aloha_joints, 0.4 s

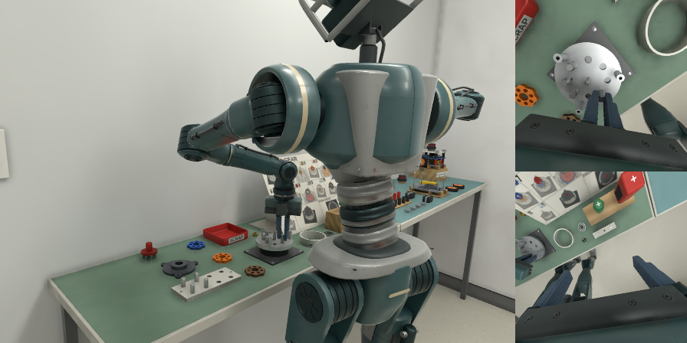R joints 100 80 -89 126 -82 98 -134, 337 -329 326, -1 0 -100, 1 -100 0, 110. L joints 72 15 -108 103 67 -73 54, 333 4 73, -1 0 -100, -65 -76 0, 11. Torso joints 501. Base. Camera -599 629 503, 85 -48 -20, -49 -87 2
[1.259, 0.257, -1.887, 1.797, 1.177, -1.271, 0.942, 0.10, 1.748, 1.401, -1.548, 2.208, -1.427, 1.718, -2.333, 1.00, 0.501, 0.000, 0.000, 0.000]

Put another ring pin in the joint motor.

[1.261, 0.248, -1.910, 1.782, 1.175, -1.247, 0.944, 0.00, 1.747, 1.400, -1.548, 2.207, -1.427, 1.717, -2.333, 1.00, 0.501, 0.000, 0.000, 0.000]
